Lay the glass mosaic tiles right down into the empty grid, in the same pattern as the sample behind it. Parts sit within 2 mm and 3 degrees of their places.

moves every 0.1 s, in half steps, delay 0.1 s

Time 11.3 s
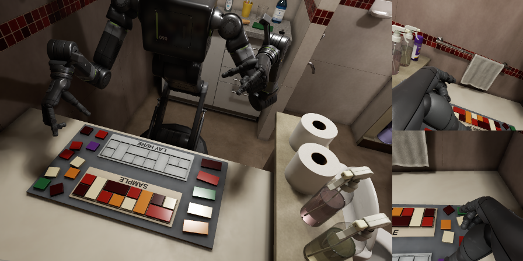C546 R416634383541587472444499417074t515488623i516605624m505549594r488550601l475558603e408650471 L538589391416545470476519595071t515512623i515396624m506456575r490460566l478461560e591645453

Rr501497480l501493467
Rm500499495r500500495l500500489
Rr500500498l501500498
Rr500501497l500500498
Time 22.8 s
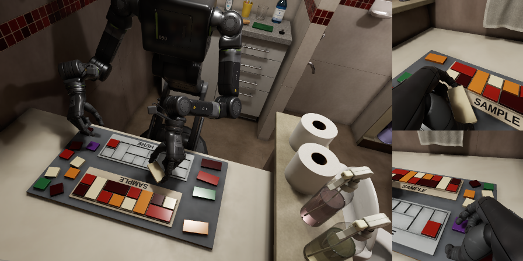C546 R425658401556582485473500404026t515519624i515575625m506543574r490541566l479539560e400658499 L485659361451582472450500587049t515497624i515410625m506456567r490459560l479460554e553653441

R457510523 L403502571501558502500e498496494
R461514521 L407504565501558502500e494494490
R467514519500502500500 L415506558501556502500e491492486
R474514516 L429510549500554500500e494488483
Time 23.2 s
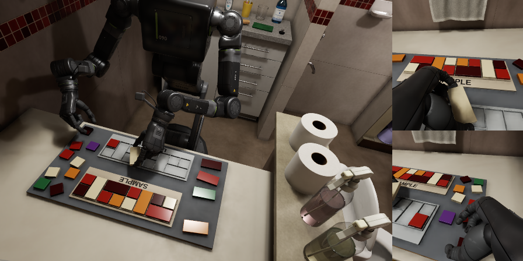C546 R416660405556582485473500404026t515519624i515575625m506543574r490541566l479539560e396657506 L464659376443582493488500599049t515497624i515410625m506456567r490459560l479460554e552653440

R483512511 L448510537500544500500e496488484
R488510509 L464508524501534502500
L480506514501522502500
R499502503
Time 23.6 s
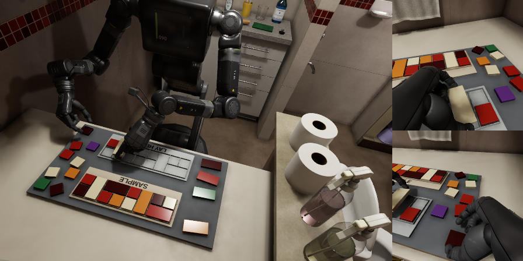C546 R412663407556582484472500404026t515519624i515575625m506543574r490541566l479539560e395657510 L452662385444582512520500598049t515497624i515410625m506456567r490459560l479460554e550651437

hold
hold
hold
hold
hold
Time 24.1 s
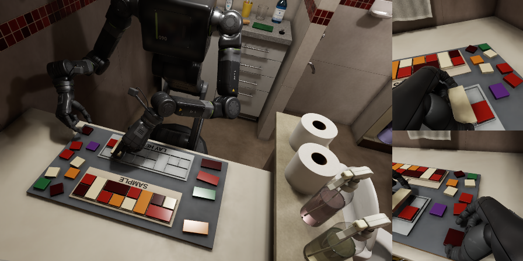C546 R411663408556582484472500404026t515519624i515575625m506543574r490541566l479539560e395657510 L451662385444582514524500597049t515497624i515410625m506456567r490459560l479460554e550650437

R504496500
hold
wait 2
R502516499 L500510500500502500500
R502532499499502503500e516510509 L500520500500504500500
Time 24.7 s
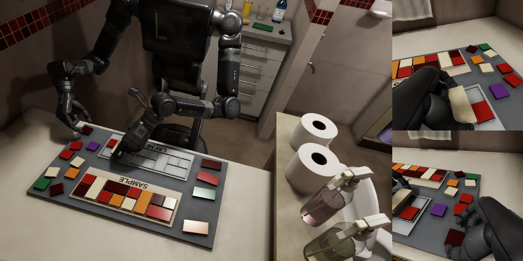C546 R412663408556582484472500404026t515519624i515575625m506543574r490541566l479539560e395657510 L451662385444582514524500597049t515497624i515410625m506456567r490459560l479460554e550650437

R503532501e517510511 L501522502
R503516501e511506506 L503512501
R501506502500500500500
hold
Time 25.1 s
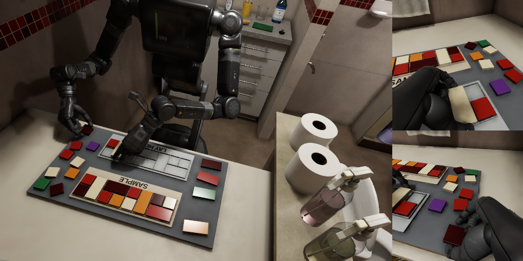C546 R412668407555582483472499404026t515518624i515575625m506543574r490541566l479539560e398658511 L451666385445582515526500597049t515497624i515410625m506456567r490459560l479460554e551651438

hold
R503500501t499502500i500498500 Lt500496500i500505500r500499499
R503498501t499504500i500495500 Lt500499500i500502500r500500499
Lt500501500i500499500r500501500
Rt500504500i500495500 Lt500501500i500498500r500500501
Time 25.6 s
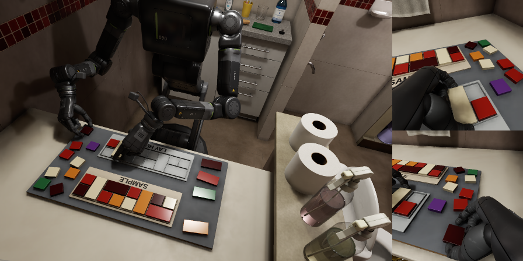C546 R412668407555582483472500404023t516520624i515573625m506544574r490541566l479539560e398658511 L451666385445582515526500597050t515498624i515410625m506456567r491459559l479460554e551651438

Rt500504500i500495500 Lt500502500i500498500
Ri500495500 Lt500502500i500497500
Ri500496499l500500499 Lt500503500i500497500m500500503r500500502l500500502
Rt500505499i501494498m500500497r500500497l500500497 Lm500500505
Lm500500506r499500503
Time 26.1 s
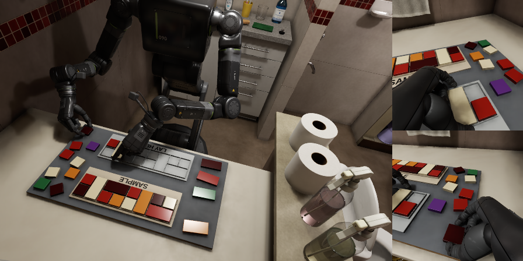C546 R412668407555582483472500404020t516522625i515570626m506544574r490541566l479539559e398658511 L451666385445582515526500597055t515501624i514406625m506456568r491459561l479460555e551651438

Ri500495499m500500497r500500497 Ll500500502
Rm500500497r500500497l500501498 Lm500500503r500500502
R502496499m500500497 Li501499500r500500502l500500502
R502488499r499501498 L502488499r500500502
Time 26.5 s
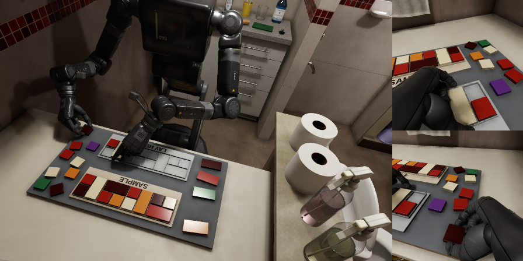C546 R412668407555582484472500404019t516523624i515570625m506544570r490541562l479540556e398658511 L451666385445582515526500597056t515502624i514406625m506456573r490459563l478460557e551651438

R502476499 L504476500500498500500
R507470495500500500500 L524468495500484500500r500501501l500501501
R513470489502500499500 L551470489500466500500r500501501
R524470480504498499500 L583474481500450500500
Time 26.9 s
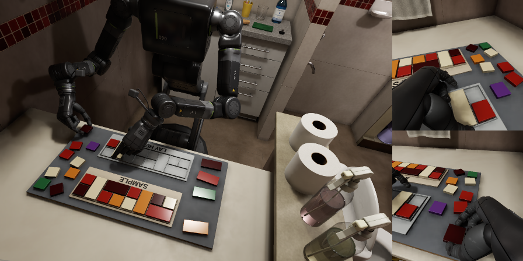C546 R412665407555582484472500404019t515523624i515570625m506544568r490541560l478540555e397658510 L452663385444582513522500597056t515502624i515405625m506456574r490459565l478460558e551651437

R534470470504498499500e507498450 L603476478500442500500l501500501
R541476463504498500500e515500443 L620482471500440500500l501500501
R546480459504498499500 L629488468500438500500
R548486458504498499500 L633494466500438500500e541510529
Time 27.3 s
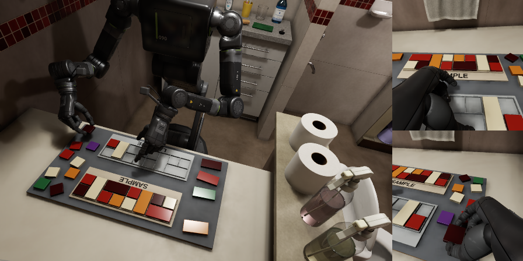C546 R418660402556582487473503404019t515523624i515570625m506544568r490541560l478540555e398657501 L471658380443582492485500599056t515502624i515405625m506456574r490460566l479461560e557654443

R548492458504500499500 L631498467500438500500e537506524
R547496456504500500500 L632502465499438498500e532504522
R547502456506498498500 L630506465499438498500e523506521
R544504459506498498500 L626510467500438500500e516506515
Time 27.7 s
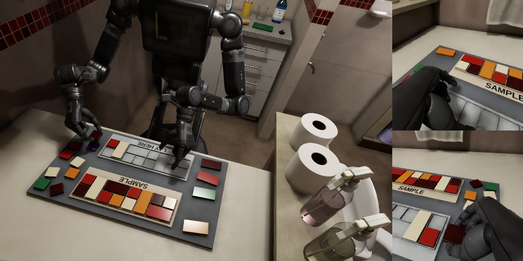C546 R429658392556582490474507404019t515523624i515570625m506544568r490541560l478540555e403656488 L501658371454582466441500581056t515502624i515405625m506456574r490460566l479461560e565656450

R541510463 L619514470500438500500e508506510
R535510467502500499500 L601516472499440498500e495504504
R529512474504498499500 L581516477499446498500e485502499
R518510485 L556514485502458499500e483502496
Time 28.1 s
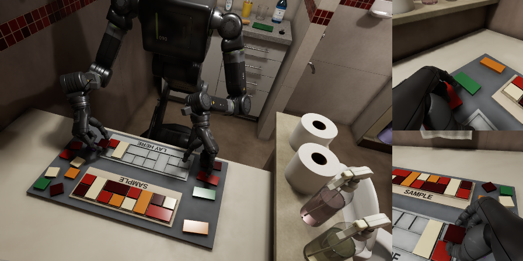C546 R436660385558581493475510404019t515523624i515570625m506544568r490541560l478540555e407655482 L522660365469582451415500553056t515502624i515405625m506456574r490460566l479461560e566657451

R512508491 L538512492502470499500
R505504496 L518506497500484500500
hold
hold
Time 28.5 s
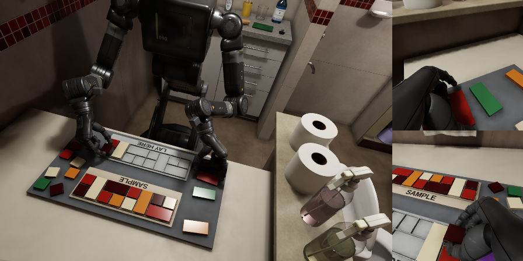C546 R439663382558581495475511404019t515523624i515570625m506544568r490541560l478540555e409655479 L531663362481582446406500533056t515502624i515405625m506456574r490460566l479461560e564658451

hold
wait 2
R497498503
L498496501
hold
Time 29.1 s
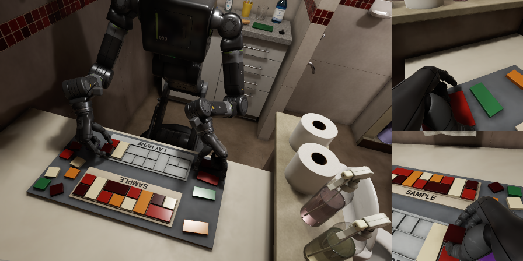C546 R439663383558581494475511404019t515523624i515570625m506544568r490541560l478540555e409655480 L531663362481582446406500533056t515502624i515405625m506456574r490460566l479461560e564658451

hold
L501498502
hold
R501502502 L501510502
R501510502500498500500 L503528503499500498500
R500514500 L501536504
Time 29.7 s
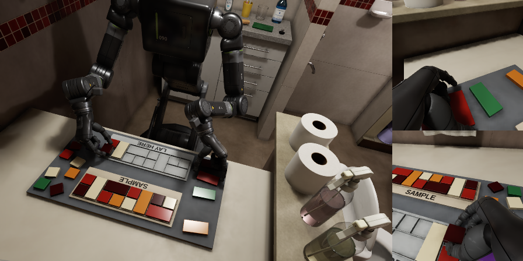C546 R439663383558581494476511404019t515523624i515570625m506544568r490541560l478540555e409655480 L531664362481582446406500533056t515502624i515405625m506456574r490460566l479461560e563658451

R500512500 L501526504
R500506500 L501512502
R501502502
R501502502t498505499
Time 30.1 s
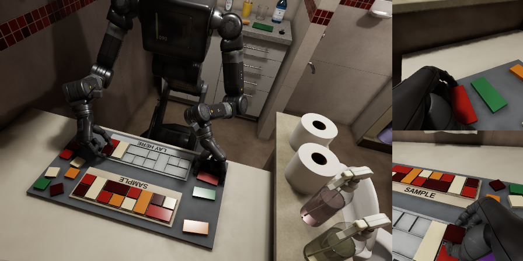C546 R438665382558581495476511403019t516523624i515570625m506544568r490541560l478540555e409655480 L532669363481582446406500533057t516502624i515405625m506456574r490460566l479461560e564659454

hold
Lt499499501
R500498500t498505499i501494499l501500499
Lt498499500
Rm500500499 Lt498499500
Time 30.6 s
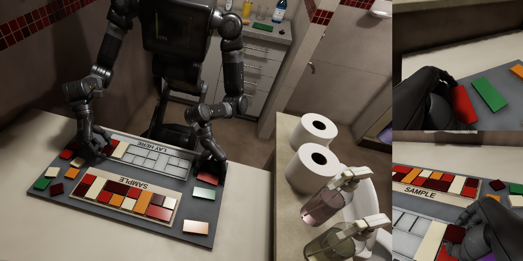C546 R439665382558581495476511403019t515523624i515570625m506544568r490541560l479540555e409655480 L532669363481582446406500533056t516502625i515405625m506456574r490460566l479461560e564659454

hold
Rt499505499i501495499 Lt498498500i499502500
Rt499502500i500498500 Lt499495500i500506500
Rt500499500i500501500m500500501
Ri500501500 Lt499495500i500506500
Rt500498500i500502500 Lt499494500i500505500
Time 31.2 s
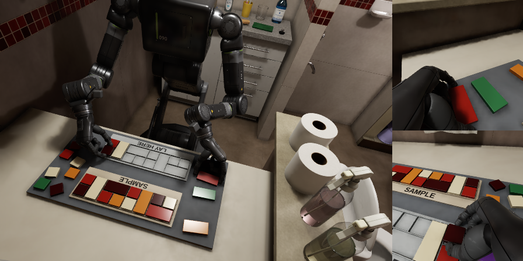C546 R438665382558581495476511403020t515522624i515571625m506544567r490541560l479540555e408655480 L532669363481582446406500533053t516501624i515408625m506456574r490460566l479461560e564659454

Rt500497500i500502500
Rt500497500i500502500 Lt499497500i500502500
Rt500497500i500502500 Lt499494501i500506501m500500499r500500499l500500499
Lt499493501i500508501m500500497r500500497l500500497
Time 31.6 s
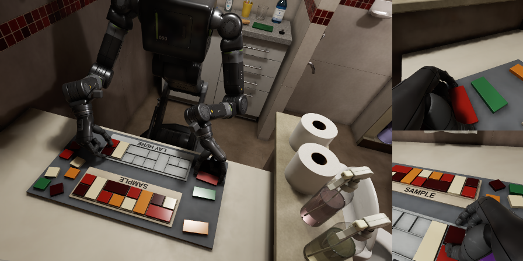C546 R438665382558581495476511403024t516519624i515573625m506544568r490541560l479540555e408655480 L532669363481582446406500533051t516499624i515410625m506456574r490460566l479461560e564659454

Lt499492501
Rm500500503r500500502l500500502 Lm500500497r500500497l501500497
R501490502i500501500m500500504r500498503 L500492500i500507500m500500497r500500497l501499498
R501480502m500500504r500499505l500500503 L500480500
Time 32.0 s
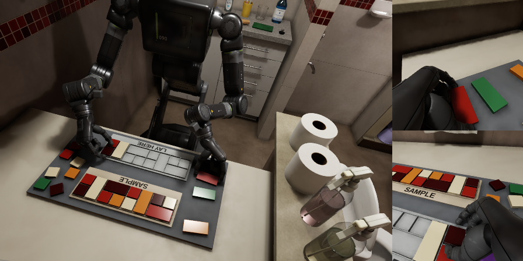C546 R438665382558581495476511403026t516518624i515574625m506543570r490541561l479540556e408655480 L532669363481582446406500533050t516499625i515411626m506456571r490460563l479460556e564659454

R497476499500512500500t499500500m500500503r500499503 L496472501500498500500m500500497r500499498l500499498
R492476497501528502500r500500502 L491472504
R486478492499542503500r500500501l500499501 L482474505500498500500
R482476486498552505500m500500501e510502498 L475474507500498500500t501493500m500500499r500499498l500500499
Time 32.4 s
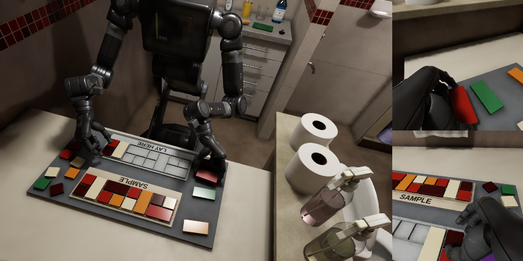C546 R437661381556582488464511407026t515518624i515575625m506543573r490540565l478540558e409655480 L531664363482582446405500532050t515498625i515412626m506456567r490459560l479459554e562658452

R477480479498556505500e492492490 L467474508500496500500
R474480471498556505500l501500501e443462479 L460476509
R471488470497554503500e393420466 L459482509500496500500
R467492470497556503500l501500501e381386451 L454486509
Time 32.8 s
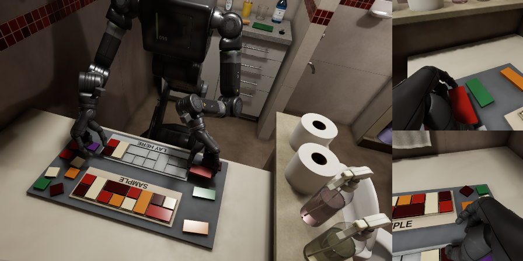C546 R433657376545583467432508427026t515518624i515575625m506543574r490540566l479540559e406653478 L524660364483582445405500530050t515498624i515412626m506456567r490459559l478459553e557658449

R465500470497558503500e413380439 L455490511500498500500
R467502470497558503500e455396434 L455494511500498500500
R470506471499556503500e493422436 L457498510498496501500
R472508472499556503500e520444439 L457500510
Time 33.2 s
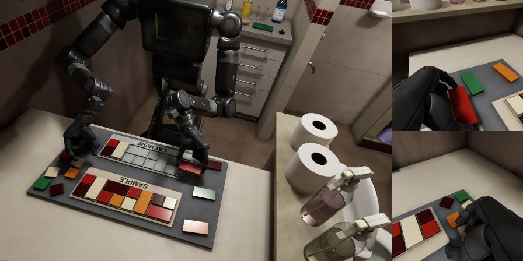C546 R425658368526583451409504459026t515518624i515575625m506543574r490540566l479540559e388631466 L514659366484582445404500528050t515498624i515412626m506456567r490459559l478459553e549657446

R477510473497556503500e539460440 L459502509500496500500
R479512474498556505500e550468440 L461506511
R483514477498554505500e555470443 L465510509501498502500
R487514482499550503500e557470448 L473512508
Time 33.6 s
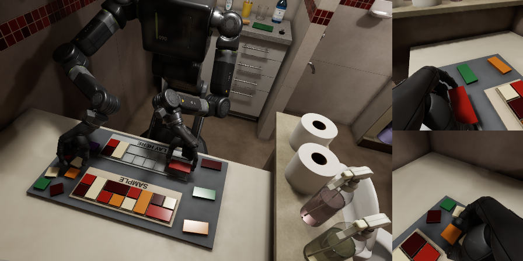C546 R418661362503583444400502497026t515518624i515575625m506543574r490540566l479540559e395621454 L506660367486582445403500526050t515498624i515412626m506456567r490459559l478459553e542657446

R493510488499540503500e549472460 L481508505498498501500
R495506493499530503500e540476470 L489508504
R497504499499516503500e523486483 L495504504500498500500
hold
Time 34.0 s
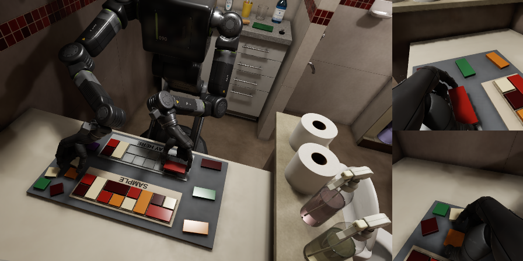C546 R416663359487582444403500523026t515518624i515575625m506543574r490540566l479540559e404616445 L502662368486582444403500525050t515498624i515412626m506456567r490459559l478459553e539657447

hold
hold
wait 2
L503498501
hold
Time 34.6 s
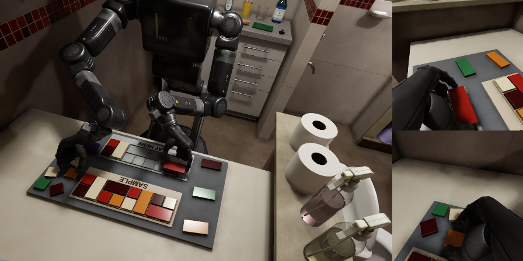C546 R416663359486582444403500524026t515518624i515575625m506543574r490540566l479540559e405615445 L502662368486582444403500524050t515498624i515412626m506456567r490459559l478459553e538657447

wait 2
L504500500
R501500502 L506504500t502493501
R501516502500502500500e507498495 L504512500
R501530502e509496495 L503516501
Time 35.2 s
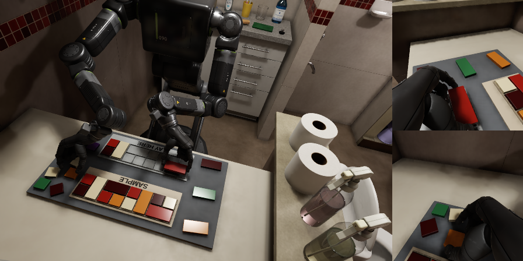C546 R416663359486582444403500524026t515518624i515575625m506543574r490540566l479540559e405615445 L503663368486582444403500524050t516499624i515412626m506456567r490459559l478459553e539657447

R499528503500502500500e509496495 L501514502
R499516503e505496496 L501510502
hold
R501502502
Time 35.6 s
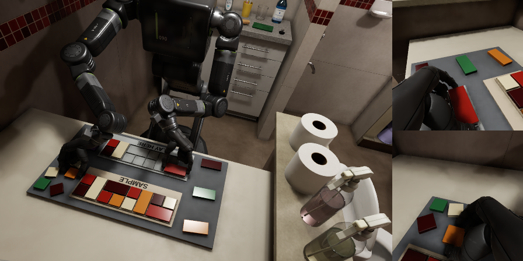C546 R416669360486582444403500525026t515518624i515575625m506543574r490540566l479540559e407614444 L503666368486582444403500524050t517499625i515412626m506456567r490459559l478459553e539658448

Lt499493500
hold
hold
L501496502500502500500
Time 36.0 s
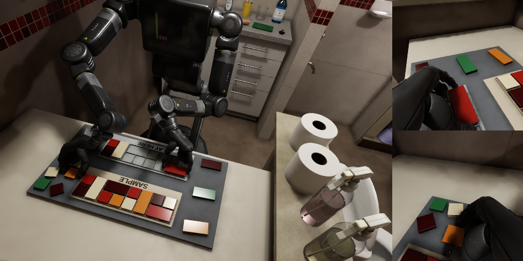C546 R416669360486582444403500525026t515518624i515575625m506543574r490540566l479540559e407614444 L503667368486582444403500524050t516499624i515412625m506456567r490459559l478459553e540658448

L501492504
L501494504500502500500
L501498502
Rt499501501 L500502500
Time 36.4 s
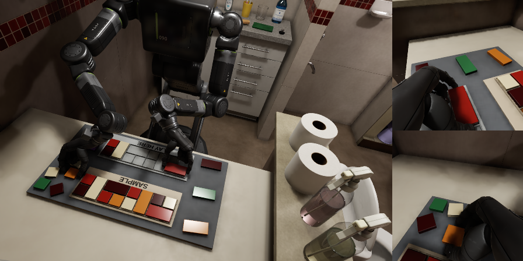C546 R416669360486582444403500525026t515518624i515575625m506543574r490540566l479540560e407614444 L503666368485582445403500525050t516499624i515412625m506456567r490459559l478459553e540658448

hold
L501500502
hold
hold
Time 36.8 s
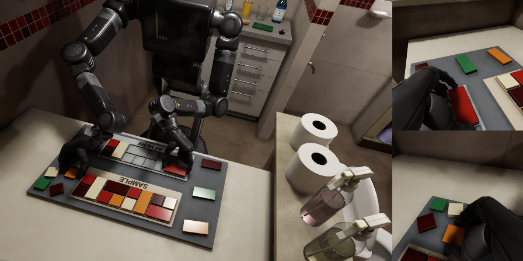C546 R416669360486582444403500525025t515519625i515575625m506543574r490540566l479540560e407614444 L503666368485582445403500526050t516499624i515412625m506456567r490459559l478459553e540658449

Rt498499499
hold
Rt499506499i500495500 Lt500496500i500503500
R500498500t500505500e503492497 Lt500499500i500500501
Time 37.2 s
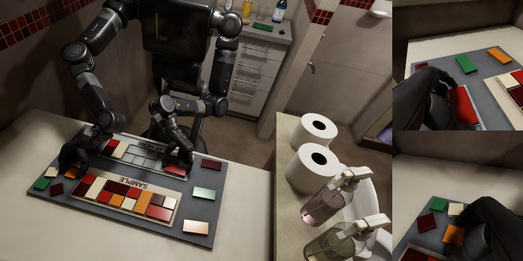C546 R416669360486582444403500525026t515518624i515575625m506543574r490540566l479540559e407614444 L503667368485582445403500526050t516499624i515412625m506456567r490459559l478459553e540658449

Ri500495500e500490496 Lt500501500i500499500
Rt500504500i500494500 Lt500502500i500499500
R501498504t499500500i500499500 Lt500502500i500498499
Rt500504499i501495499m500500499r500500499l500500499 Lt500503500i500497500
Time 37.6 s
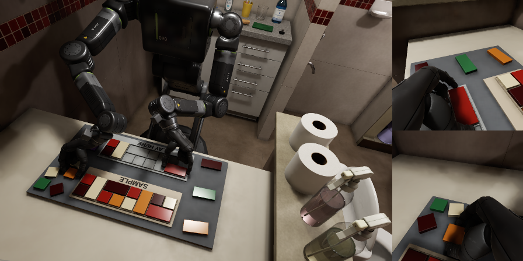C546 R416669359486582444403500525020t516522624i515571626m506543574r490540566l479540560e406613443 L503667368485582445403500526052t516501624i515410626m506456567r490459559l478459553e540659449

Rm500500497r500500497l500500497 Lt500502500i500495500m500500503r500500502l500500502
Rt499505499i500495499 Lm500500505r500501505
Rm500500497r500500497 Lt499499500m500500506
Rm500500497r500501498l500500498 Lr500501504l500500502
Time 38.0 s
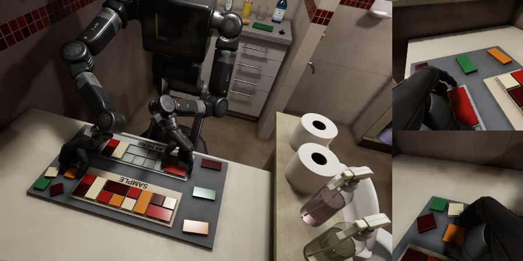C546 R416669360486582445403500525019t516522624i515570625m507543571r490540563l479540557e406613443 L503666368485582445403500526057t516503624i515405625m506456570r490459562l478459555e540659449

Lm500500503
Lr500500502l500500502
R501492502 L501492502
R501480502 L501482502l501502503
R505470502500492500500e486470497 L502472495501508497500
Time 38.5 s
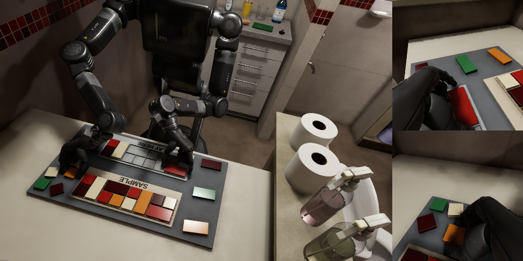C546 R416669360486582445403500525019t515522624i515570625m507543569r490541562l478540555e406613443 L503666368485582445403500526056t515502624i515405625m506456574r490460565l478459557e540659449

R515468505500478500500e469458503 L507470485502520495500l500501501
R528472511500462500500e455460511 L514472469505534492500
R542474516500450500500 L519474454506544489500
R555476520500446500500 L522476440508548488500e558472461
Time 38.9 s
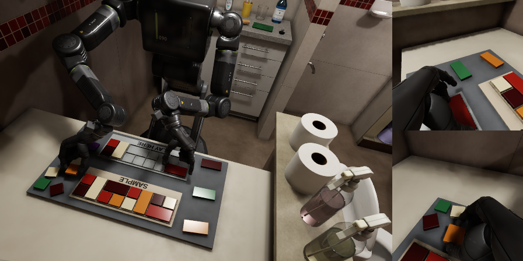C546 R419663360494582443401500511019t514523624i515570625m507543569r490541562l478540555e401606444 L504661365481584448407503538056t515502624i515405625m506456574r490460566l478461559e544657445

R564478523500444500500 L524480433508550488500e559466458
R569484523500442500500 L526486428510550488500
R571490522500444500500 L528492427510550488500
R570490520500444500500t502505499m500500499r500501499 L527494425508550488500
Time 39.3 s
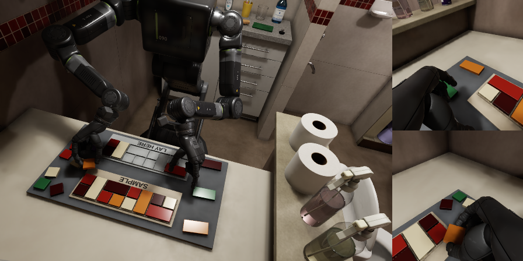C546 R434659365518582446405500468019t514523624i515570625m507543569r490541562l478540555e391601449 L509658350473589464429507570056t515502624i515405625m506456574r490460566l478461559e557648435

R571494522500444500500 L527498425508550488500
R571498522499444498500 L526500428508548488500
R570500520499444498500 L526502428506548489500
R570504520500442500500 L524506429506550487500
